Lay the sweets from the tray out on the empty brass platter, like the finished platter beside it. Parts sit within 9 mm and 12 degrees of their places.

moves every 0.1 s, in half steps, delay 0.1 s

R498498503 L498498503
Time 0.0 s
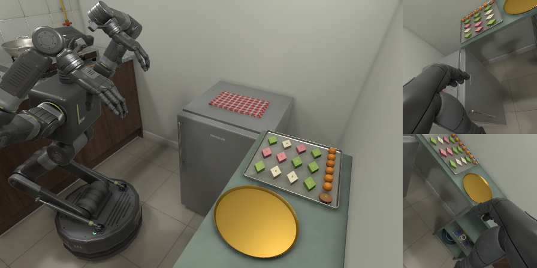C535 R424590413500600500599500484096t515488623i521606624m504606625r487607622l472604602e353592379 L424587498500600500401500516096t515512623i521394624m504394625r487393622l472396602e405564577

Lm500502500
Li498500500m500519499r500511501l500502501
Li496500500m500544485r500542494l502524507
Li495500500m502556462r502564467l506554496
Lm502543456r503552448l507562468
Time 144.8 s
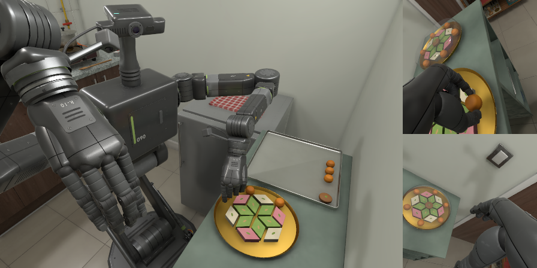C535 R465563309500600500576500435096t515488623i521606624m504606625r487607622l472604602e396574315 L518648381500600500520500598015t515474624i516432625m507456567r490459559l478459553e560592474

hold
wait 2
L501498503
L501500505
hold
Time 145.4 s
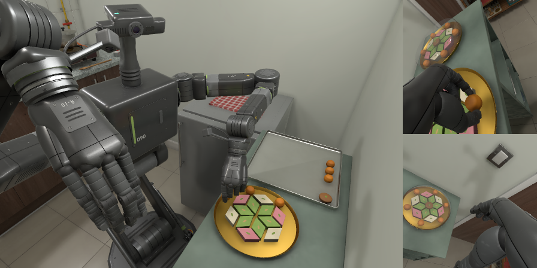C535 R465563309500600500576500435096t515488623i521606624m504606625r487607622l472604602e396574315 L518648381500600500520500598015t515474624i516432625m507456567r490459559l478459553e560592474

hold
hold
L500518500
L500536500501502498500
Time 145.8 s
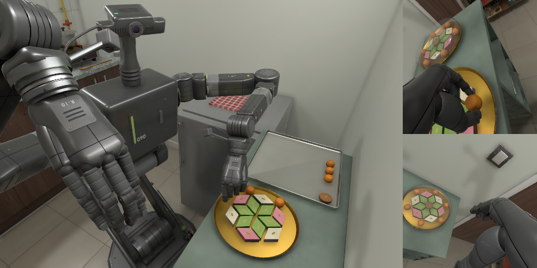C535 R465563309500600500576500435096t515488623i521606624m504606625r487607622l472604602e396574315 L518648382500600500520500598015t515474624i516432625m507456567r490459559l478459553e560593475

L499540502
L502528501t501496499i500504499
L501516503t500499500i500501500
L499506502t500501500i500499500
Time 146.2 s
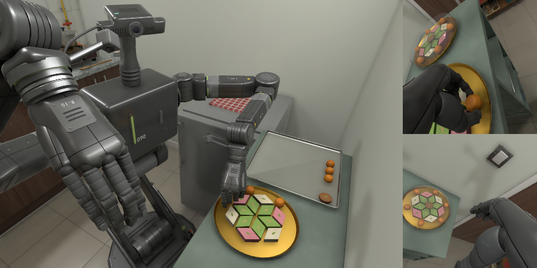C535 R465563309500600500576500435096t515488623i521606624m504606625r487607622l472604602e396574315 L518656381500600501521499598015t515474624i515432625m507456567r490459559l478459553e560596474

Lt500501500i500499500
L499500502t500502500i500498500
Lt500502500i500498500
Lt500503500i500497500
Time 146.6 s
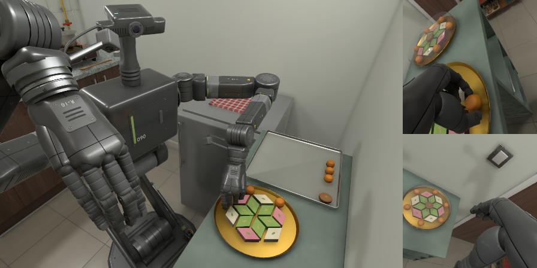C535 R465563309500600500576500435096t515488623i521606624m504606625r487607622l472604602e396574315 L518657381500600501521499598018t515476624i515430625m507456567r490459559l478459553e560597474

Lt500503500i500498500m500500503r500500502l500500502
L500488504t500503500i500498500m500501505r500501504l500501504
L500472504m500501505r500501504e497480501
L504456505498498499500m500500504r500500504l500500502e497472505
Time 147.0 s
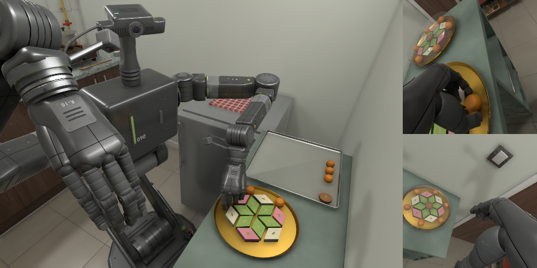C535 R465563309500600500576500435096t515488623i521606624m504606625r487607622l472604602e396574315 L518656382500600501521499598022t515479624i515428625m507456569r490459561l478459555e560597474

L510450506498494499500i500499500m500500503r500500502l500500502e500472516
L530460515500488500500r500500502e498480527
L556476523500484500500r500500502l501501502
L580490533499480502500
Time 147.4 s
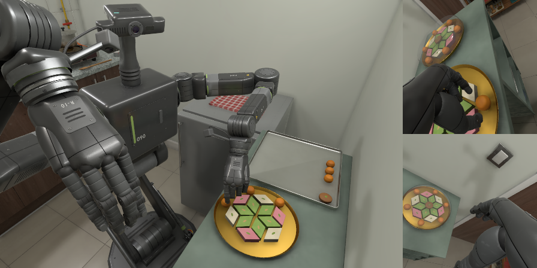C535 R465564309500600500576500435096t515488623i521606624m504606625r487607622l472604602e396574315 L521648383501600500517500599023t515480624i515426625m507457574r491460565l478460558e560592477

L595500539499480502500
L602498543500480500500
L605498542500480500500
L605498542500478500500
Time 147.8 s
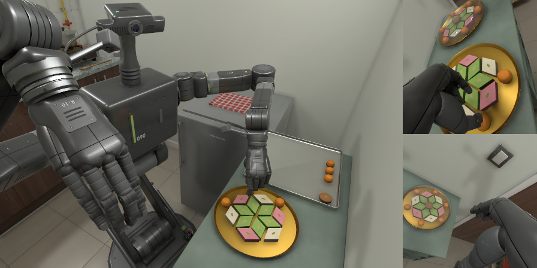C535 R465563309500600500576500435096t515488623i521606624m504606625r487607622l472604602e396573315 L539647390500600500503500600023t515480624i515426625m507457574r491460566l479461559e559593490

L605500542500478500500e489502547
L602500543501480498500e490500538
L605498542501480498500e490500533
L607496543500480500500
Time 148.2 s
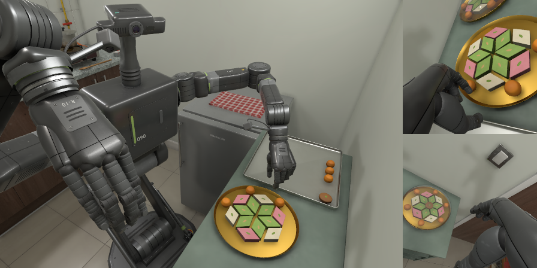C535 R465564309500600500576500435096t515488623i521606624m504606625r487607622l472604602e396574315 L561647398500600500488500599023t515480624i515426625m507457574r491460566l479461559e557594500

L605498542500480500500
L605500542500478500500
L603498541499478497500
L605498542499480497500
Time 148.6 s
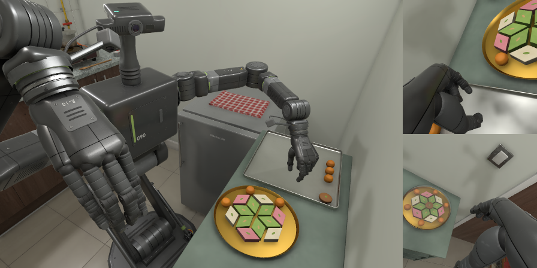C535 R465563309500600500576500435096t515488623i521606624m504606625r487607622l472604602e396573315 L582647406499600500474500597023t515480624i515426625m507457574r491460566l479461559e555595504

L603498541501480498500e501500498
L603498541500480500500e506500485
L603496541500478500500e505498484
L595494536498480499500
